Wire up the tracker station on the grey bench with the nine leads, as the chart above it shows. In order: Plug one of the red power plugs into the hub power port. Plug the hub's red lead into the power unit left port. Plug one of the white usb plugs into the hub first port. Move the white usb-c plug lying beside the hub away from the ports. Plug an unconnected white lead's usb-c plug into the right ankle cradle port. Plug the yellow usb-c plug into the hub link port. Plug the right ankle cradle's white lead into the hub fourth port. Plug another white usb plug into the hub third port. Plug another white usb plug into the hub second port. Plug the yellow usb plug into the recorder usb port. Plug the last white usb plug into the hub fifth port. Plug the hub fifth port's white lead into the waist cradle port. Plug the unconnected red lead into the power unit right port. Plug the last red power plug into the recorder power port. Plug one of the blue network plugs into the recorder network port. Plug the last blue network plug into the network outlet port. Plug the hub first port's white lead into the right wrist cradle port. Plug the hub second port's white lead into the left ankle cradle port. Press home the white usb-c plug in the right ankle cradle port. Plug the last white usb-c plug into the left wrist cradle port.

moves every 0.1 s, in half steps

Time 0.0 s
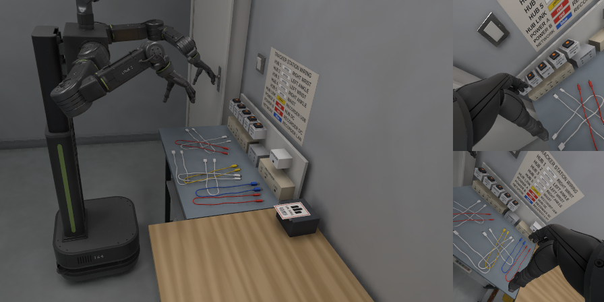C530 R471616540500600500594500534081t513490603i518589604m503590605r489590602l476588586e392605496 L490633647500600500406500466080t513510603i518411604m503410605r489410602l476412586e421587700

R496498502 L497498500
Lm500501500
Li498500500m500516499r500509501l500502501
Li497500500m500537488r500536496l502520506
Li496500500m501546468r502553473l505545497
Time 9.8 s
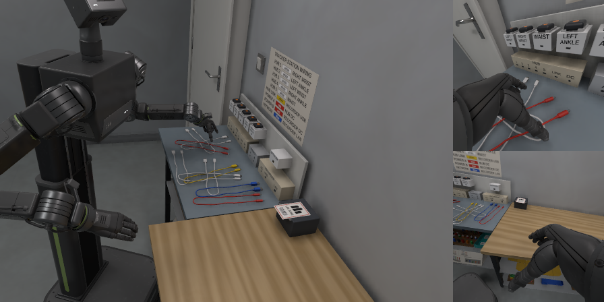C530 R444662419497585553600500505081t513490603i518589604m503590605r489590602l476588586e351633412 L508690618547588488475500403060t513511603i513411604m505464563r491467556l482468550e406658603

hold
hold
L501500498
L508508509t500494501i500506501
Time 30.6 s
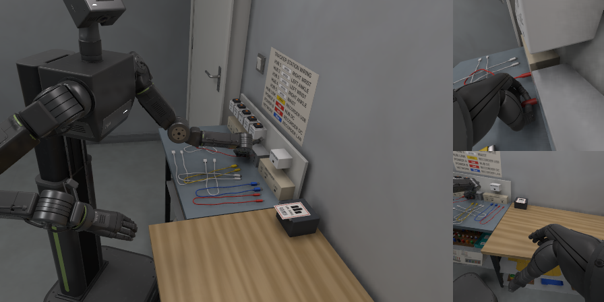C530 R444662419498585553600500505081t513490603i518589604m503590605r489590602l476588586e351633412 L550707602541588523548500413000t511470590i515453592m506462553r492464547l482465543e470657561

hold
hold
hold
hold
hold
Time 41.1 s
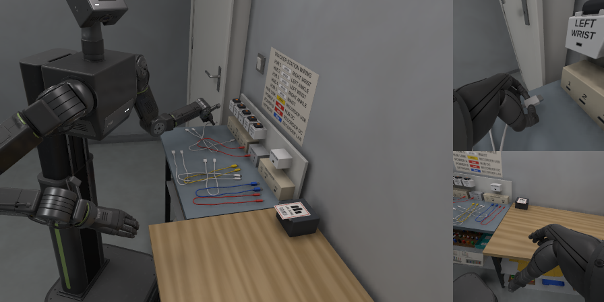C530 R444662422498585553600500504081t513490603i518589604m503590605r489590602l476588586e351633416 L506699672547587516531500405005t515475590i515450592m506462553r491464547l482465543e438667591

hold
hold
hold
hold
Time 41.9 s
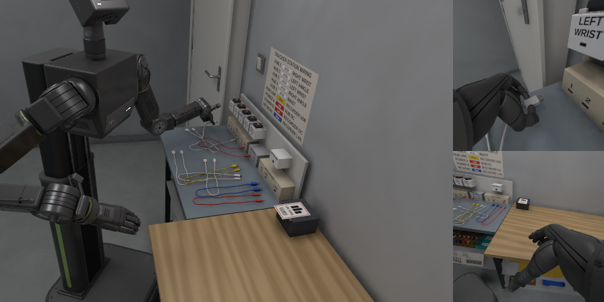C530 R445662424497585553600500504081t513490603i518589604m503590605r489590602l476588586e352633417 L506700674547587515531500405005t515475590i515450592m506462553r491464547l482465543e438667592

hold
hold
hold
hold
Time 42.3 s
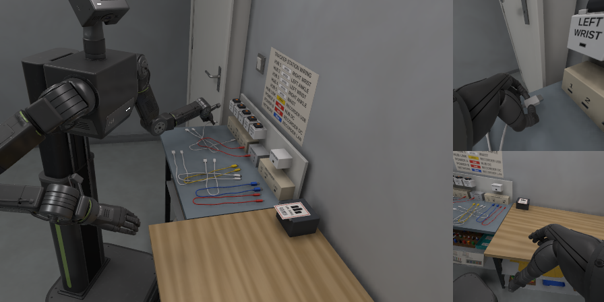C530 R445662424497585553600500504081t513490603i518589604m503590605r489590602l476588586e352633417 L506699674547587515531500405005t515475590i515450592m506462553r491464547l482465543e438667592

hold
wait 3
L502502501
L506504505
L518510509
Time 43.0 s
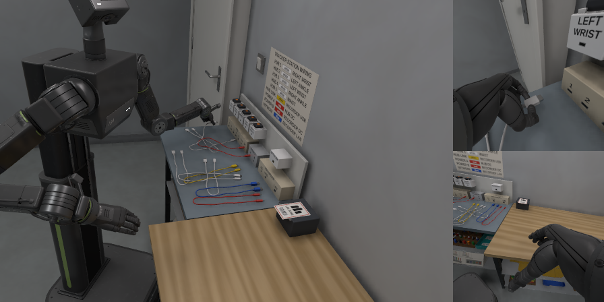C530 R445662424497585553600500504081t513490603i518589604m503590605r489590602l476588586e352633417 L506700674547587515531500405005t515475590i515450592m506462553r491464547l482465543e439667592

L531516516
L548526523
L563532530t500488495i503512493r500499500
L564532531500502500500t500486493i503514491
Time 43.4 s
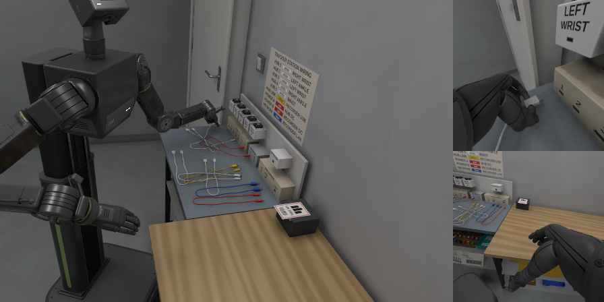C530 R445662424498585553600500504081t513490603i518589604m503590605r489590602l476588586e352633417 L514704678547587515531500405005t515475590i515450592m506462553r491464547l482465543e445664595

L557528528t500483492i503516490
L540518520t501481490i504517488
L526510512t502479488i504519486
L514504505t503478487i504521484
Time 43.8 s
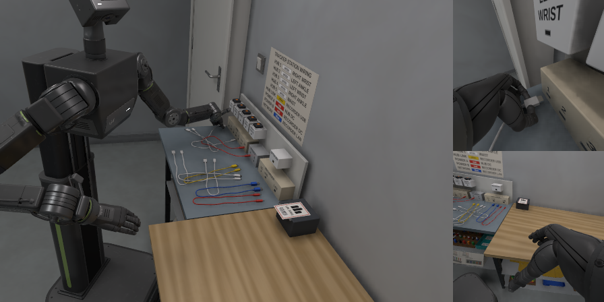C530 R445662424497585553600500504081t513490603i518589604m503590605r489590602l476588586e352633417 L520707681547587515530500405005t514474590i515450592m506462553r491464547l482465543e453659599

Lt502482490i503518488m500500499
Lt502486493i503514491r500499499l500500499
L500500500t501490495i502511493
hold
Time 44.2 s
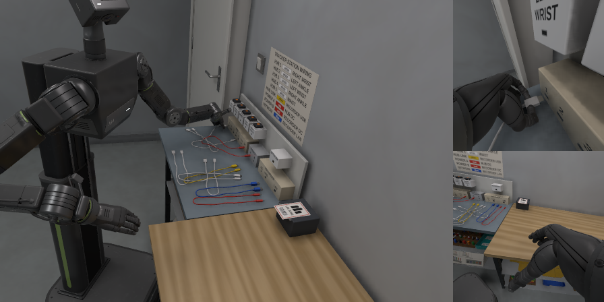C530 R445662424497585553600500504081t513490603i518589604m503590605r489590602l476588586e352633417 L521707681547587515530500405005t514474591i516451592m506462552r491463546l482465542e454658600

hold
hold
hold
L500500500500490500500
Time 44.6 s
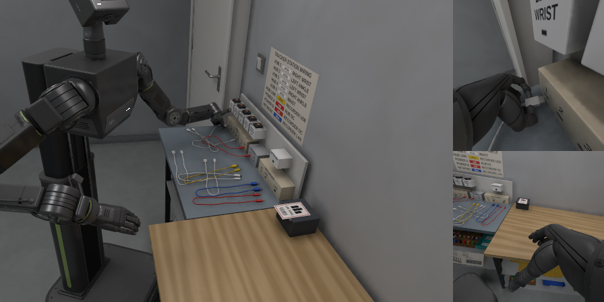C530 R445662424497585553600500504081t513490603i518589604m503590605r489590602l476588586e352633417 L521707681547587515530500405005t514474590i520451592m506462552r491463546l481465542e454658600

L502500501497484500500t502489495i497510494r500501501l500500501
L505500504497484500500
L506500505
L508500503500494500500
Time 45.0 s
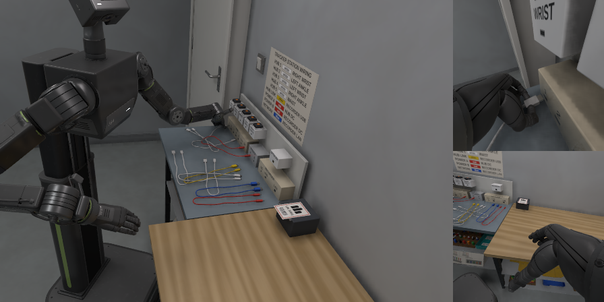C530 R445662424497585553600500504081t513490603i518589604m503590605r489590602l476588586e352633417 L522708682546587517537499407005t515475591i515450592m506462552r492464547l481465543e457656600

L508500503
L508498503
L509498504
hold
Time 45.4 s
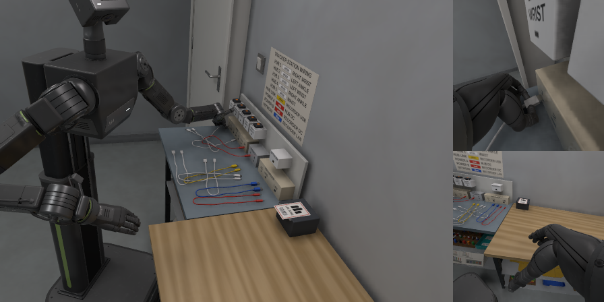C530 R445662424497585553600500504081t513490603i518589604m503590605r489590602l476588586e352633417 L523708682546587518538499408005t515475591i515450592m506462552r492464547l481465543e459655601

hold
Lt502487493i502512492
Lt502484492i503514491m500500501
Lt503483491i501517489
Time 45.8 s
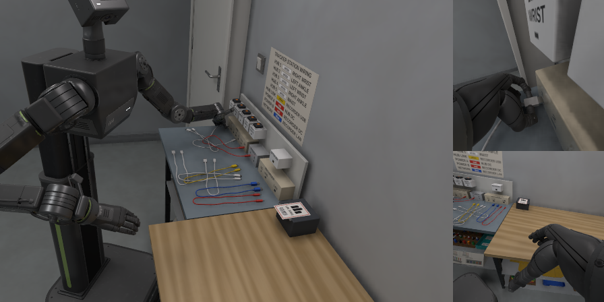C530 R445662424498585553600500504081t513490603i518589604m503590605r489590602l476588586e352633417 L523707682546587518538499408005t513474590i518451592m506462553r492464547l481465543e459654601

Lt504481490i499518487
Lt505479488i503520485
Lt505478487i504521484
hold
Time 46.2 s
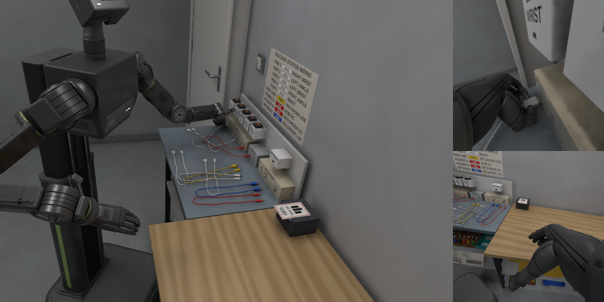C530 R445662424497585553600500504081t513490603i518589604m503590605r489590602l476588586e352633417 L524707682546587518538499407005t513474590i515450592m506462553r492464547l481465543e459654601

hold
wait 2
L502498501501496496500t506476484i506522482
L504498501502492491500t506475483i506523481
L507498500504488488500
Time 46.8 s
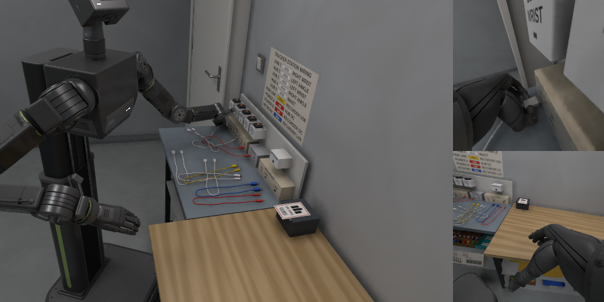C530 R445662424497585553600500504081t513490603i518589604m503590605r489590602l476588586e352633417 L524707682547586519539499408005t514474590i515450592m506462553r492464547l481465543e459655601

L510498500505486486500t506474483
L509498502504490488500
hold
hold
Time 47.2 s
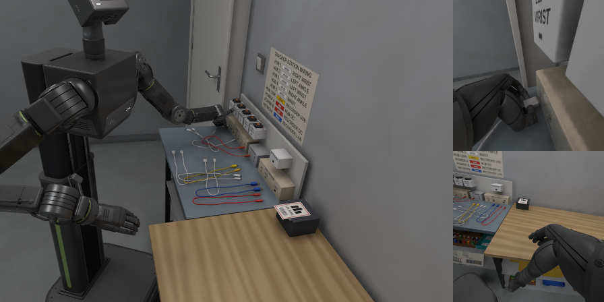C530 R445662424498585553600500505081t513490603i518589604m503590605r489590602l476588586e352633417 L524707682551583523544498410005t514474591i515450592m506462553r492464547l481465543e460655599

hold
hold
L506494505501496496500t507474481i507524479
L510492507503494492500t507473480i507524478
L512492507506492489500i507525478
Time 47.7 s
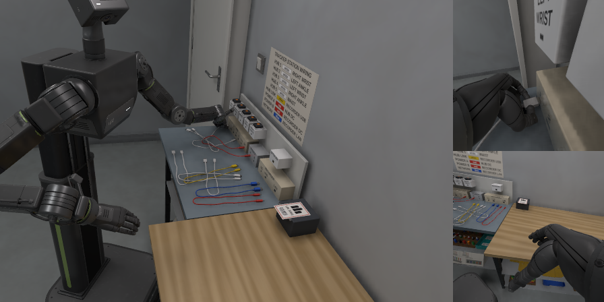C530 R445662424498585553600500504081t513490603i518589604m503590605r489590602l476588586e352633417 L525707682552582525546498411005t513474591i515450592m506462553r492464547l481465543e460655599

L512494507505492486500
L515496506506490485500
L518498506506490485500t506472480i507527477
L520500507506492489500
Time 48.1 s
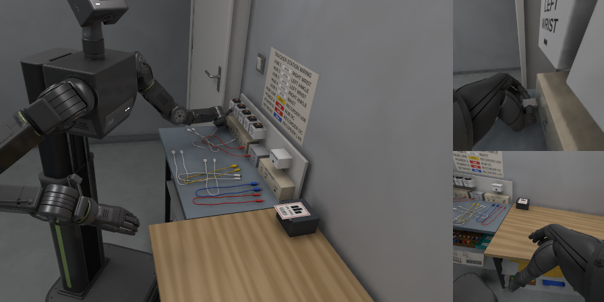C530 R444662424498585553600500504081t513490603i518589604m503590605r489590602l476588586e352633417 L525706682555578529549498413004t512473590i515450592m506462553r492464547l481465543e460655598

L521500508
hold
hold
hold
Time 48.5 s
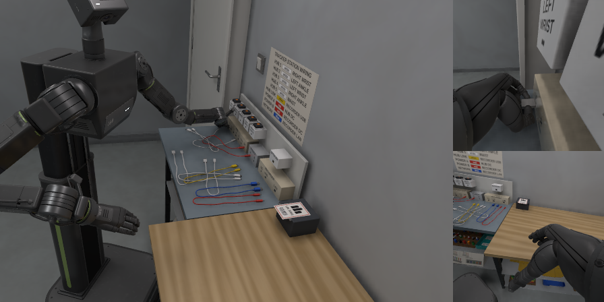C530 R444662424498585553600500505081t513490603i518589604m503590605r489590602l476588586e352633417 L527706683557576532551498414004t510472589i515449593m506462553r492464547l481465543e461654599

hold
L501500506501508498500
L495500504501518498500
L492500504501522498500
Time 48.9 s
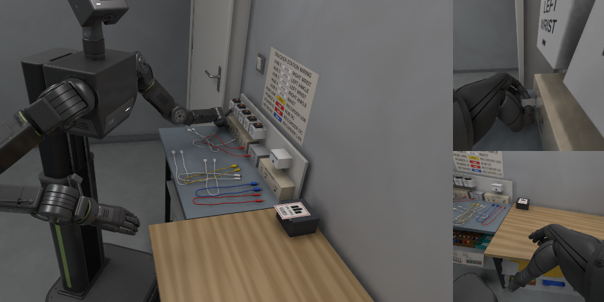C530 R445662424498585553600500504081t513490603i518589604m503590605r489590602l476588586e352633417 L527706683559575529547498412004t510472590i515449593m506462553r492464547l481465543e460655599

L490500503500520500500
hold
Li507528475
hold
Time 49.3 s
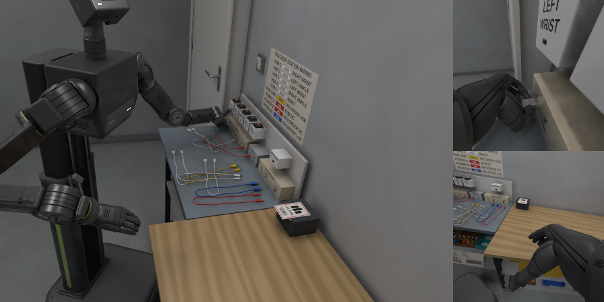C530 R445662424497585553600500504081t513490603i518589604m503590605r489590602l476588586e352633417 L527706683561575525540498409004t511472590i515449593m506462553r492464547l481465543e457657599

hold
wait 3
Ri499500500m500494500r500499500
Ri498500500m500472495r500483501l501493503
Ri496500500m501453477r501456489l503469505
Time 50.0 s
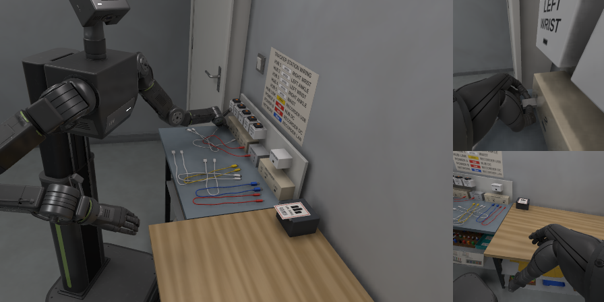C530 R445662424497585553600500504081t513490603i517589604m503585605r489589602l476588586e351633417 L526706683561575525540498409004t512472590i515449593m506462553r492464547l481465543e456657599

Ri496500500m502458464r502448464l506449488
Rm502478468r502466456l505456464
Rm501494482r501489469l504479461
Rm500498493r501499489l500498478
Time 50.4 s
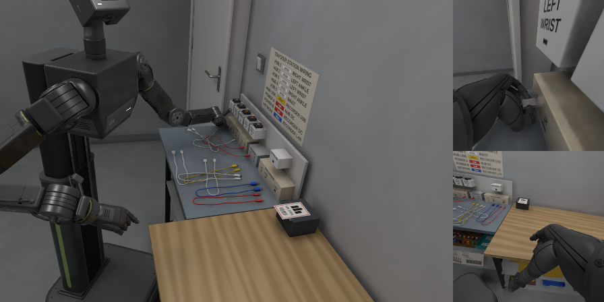C530 R445662424497585553600500504060t513489603i513588604m505537567r492534560l483532558e351633417 L526706683561575525540498409004t512472590i515449593m506462553r492464547l481465543e456657599

Rm500499495r500500498l500501493
R498500499t500502501i500497501m500500497r500500497l500500498 Lt507472480i506527476
R508506489500506500500t500508501i500492499 L496498502t506479487i505522483m500500502r500500501l501500501
R521516476500516500500t500510498i500488493 Lt504493496i501507494m500501506r500502505l501501502
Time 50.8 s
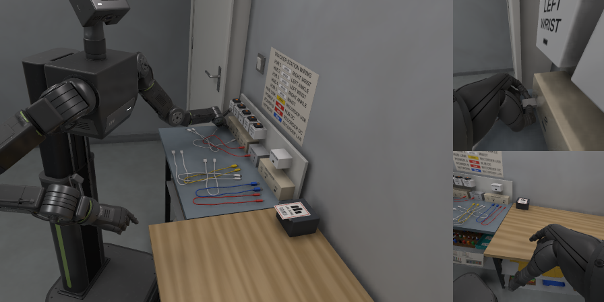C530 R445662424498585553600500504056t513492604i513583605m505537563r492533556l482533551e352633417 L526706683561575525540498409004t512472590i515449593m506462553r492464547l481465543e456657599

R540528457500534500500t500511494i500488488 Lt503505500i499494498m500500506l501502506
R554538441500550500500t500508494i500490488 L499500502t503507500i499492498m500500505r500502507l500501504
R563544432500564500500i501490493 L499498502t502507501i499491500m500500504
R564546431498574499500i501490497 Li499496500r500500504l500500501
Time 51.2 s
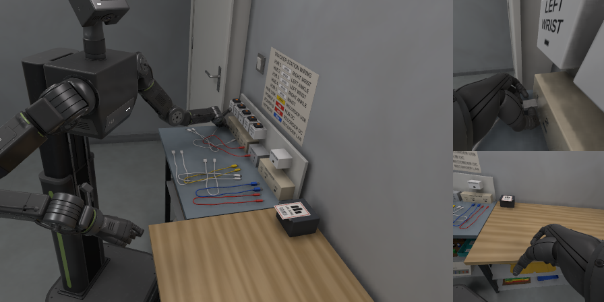C530 R452666418506585553599501487031t516509604i513568593m505537563r492533556l482532550e355636415 L526706683561575525541498409012t514478590i514443591m506463560r492467554l482467548e457657599

R563546432498578499500t499496489i500495499 L494494498t500501500i500499501r500499503l500500501
R562544434498582499500t499500488i500495500 L487486498l500500501
R561542436498582499500t500509491i500496500 L475466494500506500500t500499499i500501500l500500501
R560540437498584499500t501511495 L460444490500512500500r500500499l501501501
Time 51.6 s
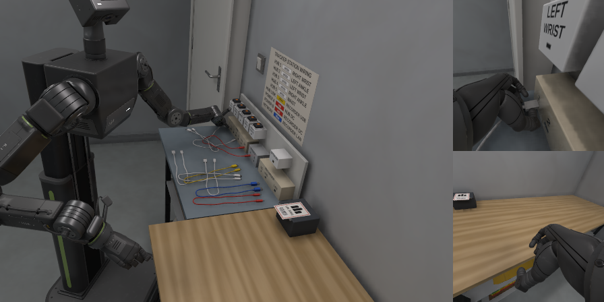C530 R463674406528585545583502445026t513509593i514559591m505537563r492533556l482532550e359643418 L525705683561575525540498408015t514480591i514441592m506463562r492466557l482466549e455658598

R560540437498584496500t501511498e572598561 L440422483499526502500
R561540438497584498500t501504499 L427412470499542502500e371536508
R562542437497584498500 L424414448500556503500e350528517
R565544436498582499500t500501500 L430424427500566503500
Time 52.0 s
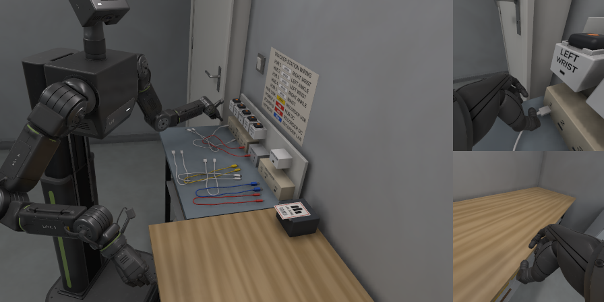C530 R473681395545585528552501415017t514518590i514558591m505537563r492533556l482532550e371657427 L515693679563576514525498403014t514480590i514442591m506463562r492466556l482467550e438664598

R570546433498580499500t500501500i500498500 L440440407499572504500
R572548431498574499500t500507498i501492497m500500498r500501498l500501498 L449454394499576504500
R564542441500558500500t500501500i500499500m501500500r500501500l501500500 L456464389499580504500
R551532456499542502500t500501501i499503501m500500501 L460468390502582504500
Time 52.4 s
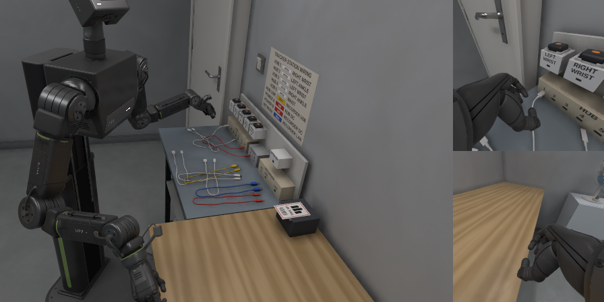C530 R484688384553585509516501401010t514522589i515553590m505537561r492534555l482533549e390667435 L507685663562578491487499401014t514480590i514442591m506463562r492466556l482467550e416664601

R532520474t500499501m500500501r500500501l500500501 L462470391502582504500
R515510486497514500500 L462472394502584504500
R505504494498506499500 L464474395500584503500
L465476396500584503500
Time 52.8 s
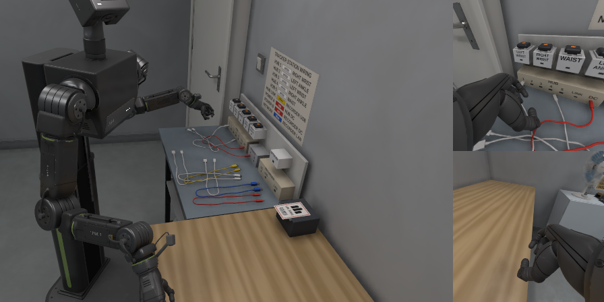C530 R488691381553585503506500400014t514521591i514558592m505537562r492534556l482533550e398669437 L501681646551580468447500415014t514480590i514442591m506463562r492466556l482467550e400656607

L465476396502584504500
L465474396503584502500
L465474396503584502500
L466474395502582501500
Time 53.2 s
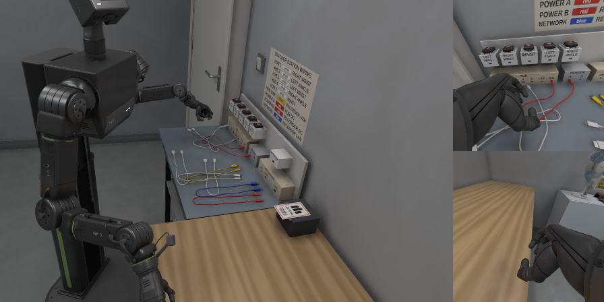C530 R488691380553585503505500400014t514521591i514558592m505537562r492534556l482533550e398669437 L496677630531582452416500445014t514480590i514442591m506463562r492466556l482467550e392647614

L466474395502582501500
L466474392504582501500
L466472389504580501500
L464472388504580501500
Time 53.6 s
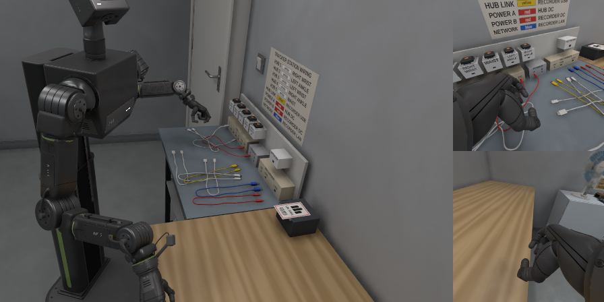C530 R488691380553585503505500400014t514521591i514558592m505537562r492534556l482533550e398669437 L490673613508583445401500485014t514480590i514442591m506463562r492466556l482467550e391642618

L463472382503576500500
L463472380503574500500
L460472377503568500500
L460472377501562498500
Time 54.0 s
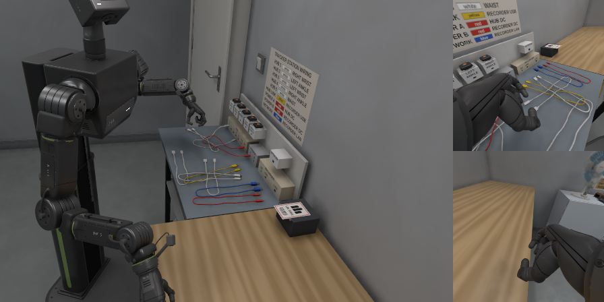C530 R488691380553585503505500400014t514521591i514558592m505537562r492534556l482533550e398669437 L484669595487585448403500523014t514480590i514442591m506463562r492466556l482467550e394639621

L465476396501550498500e522486521
L473480420500536500500
L482488451500522500500
R499498502
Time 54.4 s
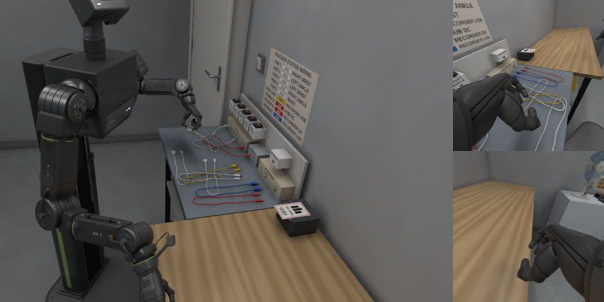C530 R488691380553585503505500400014t514521591i514558592m505537562r492534556l482533550e398669437 L479666581477585453411500545014t514480590i514442591m506463562r492466556l482467550e396637624

hold
hold
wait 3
R498500499
R498500496
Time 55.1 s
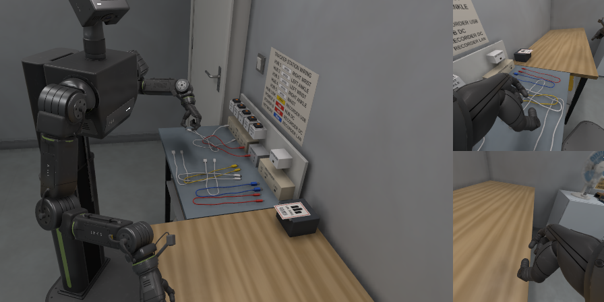C530 R488691381553585503505500400014t514521591i514558592m505537562r492534556l482533550e398669437 L479666580476585453411500546014t514480590i514442591m506463562r492466556l482467550e397637624

hold
hold
hold
hold
B499503502
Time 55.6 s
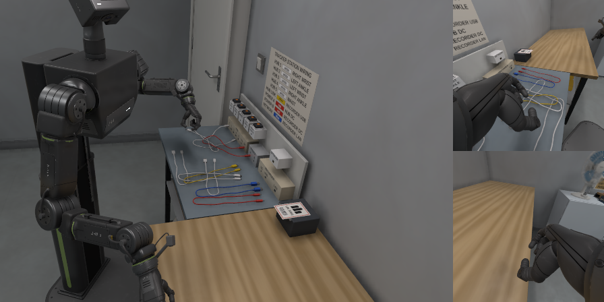C530 R488691380553585503506500400014t514521591i514558592m505537562r492534556l482533550e398669437 L479666580476585453411500546014t514480590i514442591m506463562r492466556l482467550e397637624

B497510508
B493521516
L498500506 B490532525
B486542533
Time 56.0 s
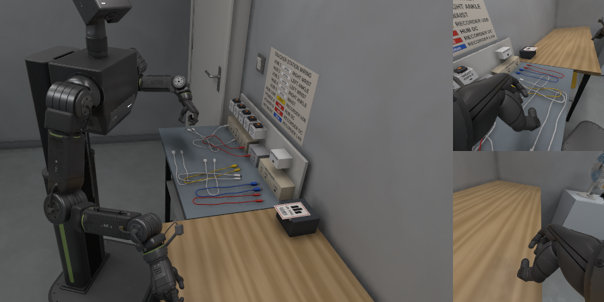C530 R495691395553585506511500401014t514521591i514558592m505537562r492534556l482533550e400669446 L474666594478585452409500541014t514480590i514442591m506463562r492466556l482467550e391637632

B483551539
B480557544
B479561548
B478564550
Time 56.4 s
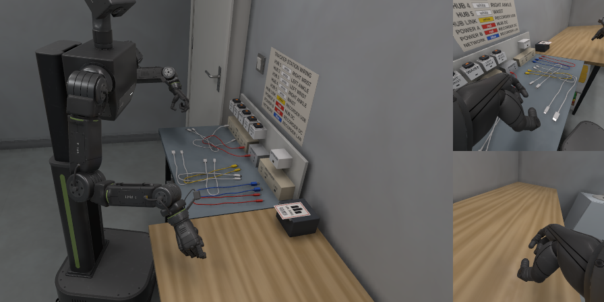C530 R506691435552585513524500403014t514521591i514558592m505537562r492534556l482533550e406669471 L460666630485585450404500529014t514480590i514442591m506463562r492466556l482467550e374637655

B477565550
B478563548
B480558546
B482552541
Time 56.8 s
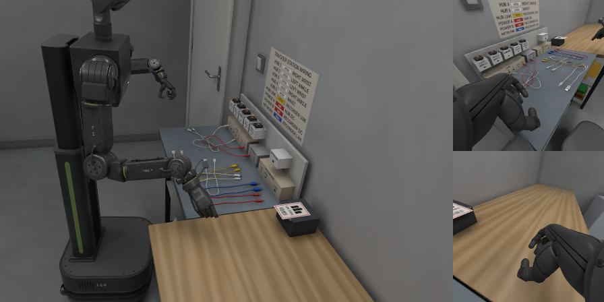C530 R513690479549585519537500407014t514521591i514558592m505537562r492534556l482533550e409669500 L440666665492585448401500516014t514480590i514442591m506463562r492466556l482467550e351637678

B485545535
B488536527
B492525520
B496514511
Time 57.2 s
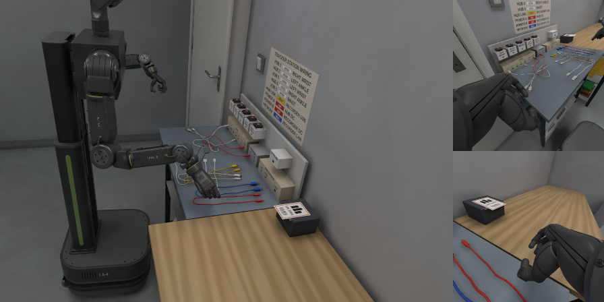C530 R513690500548585523543500410014t514521591i514558592m505537562r492534556l482533550e408669518 L428666681496585447400500509014t514480590i514442591m506463562r492466556l482467550e335637690

L502498494 B499507505
B501510507
R501502498 B502520515
B502532524
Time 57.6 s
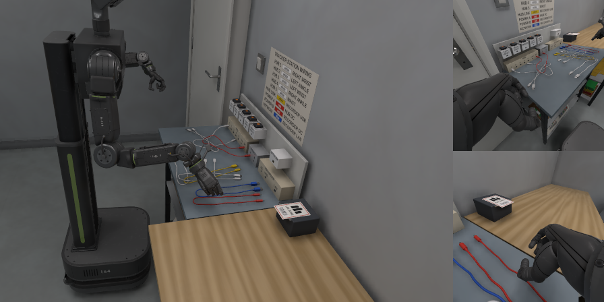C530 R516692510547585525547501411014t514521591i514558592m505537562r492534556l482533550e409669524 L424665688497585448400500505014t514480590i514442591m506463562r492466556l482467550e332637694

B503542531
B503551537
B503557542
B503562546
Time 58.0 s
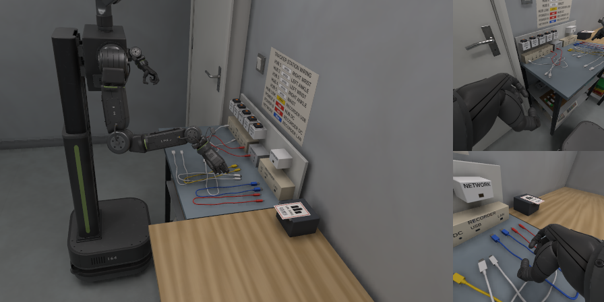C530 R521691549544585530556500417014t514521591i514558592m505537562r492534556l482533550e413669548 L410666716503585447400500494014t514480590i514442591m506463562r492466556l482467550e319637709

B504564548
B504565548
B503564547
B503561545
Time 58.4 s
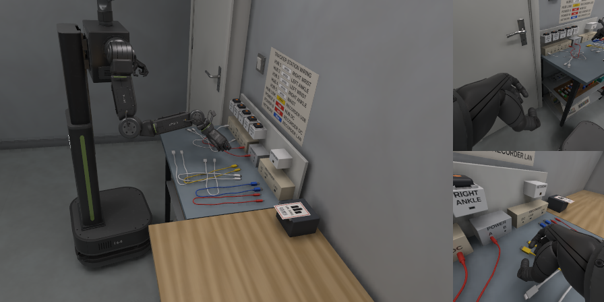C530 R521691597539585535567500426014t514521591i514558592m505537562r492534556l482533550e415669580 L388666746510585448402500480014t514480590i514442591m506463562r492466556l482467550e299637727

B503555541
B503547535
B503538528
B502528521
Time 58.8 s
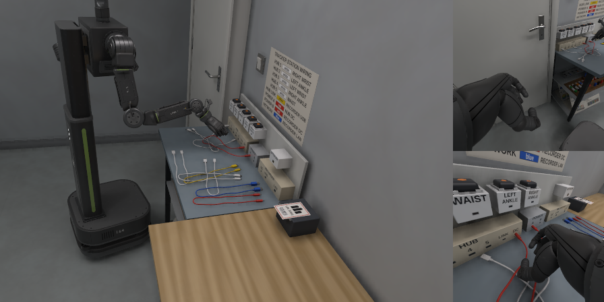C530 R518690627536585539573500432014t514521591i514558592m505537562r492534556l482533550e413669605 L372666764515585449404500472014t514480590i514442591m506463562r492466556l482467550e282637739

B501518513
hold
hold
hold
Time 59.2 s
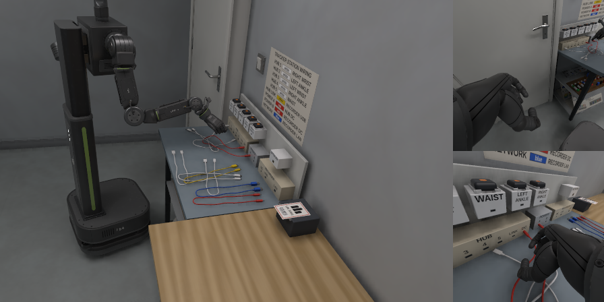C530 R517691634535585540575500434014t514521591i514558592m505537562r492534556l482533550e412669610 L367666768516585450405500470014t514480590i514442591m506463562r492466556l482467550e278637741

hold
hold
R512506504
R531514508
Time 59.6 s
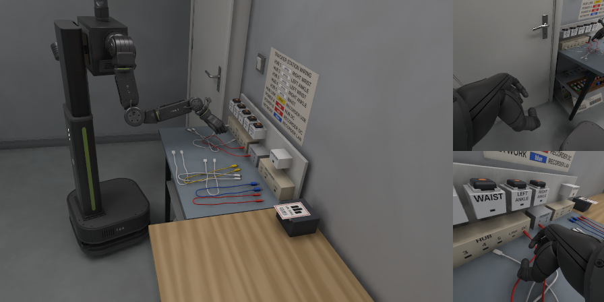C530 R517691634535585540575500434014t514521591i514558592m505537562r492534556l482533550e413669610 L367666768516585450405500470014t514480590i514442591m506463562r492466556l482467550e279637741

R560530513500502500500
R581540518
R580540517
R565532514
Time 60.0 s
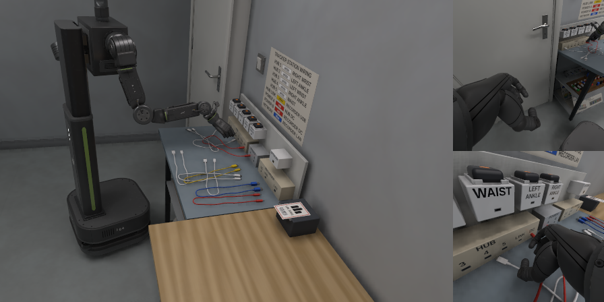C530 R529697637535585540574500433014t514521591i514558592m505537562r492534556l482533550e421667615 L368666768516585450405500470014t514480590i514442591m506463562r492466556l482467550e279637741

R540518510
hold
R507502500
hold
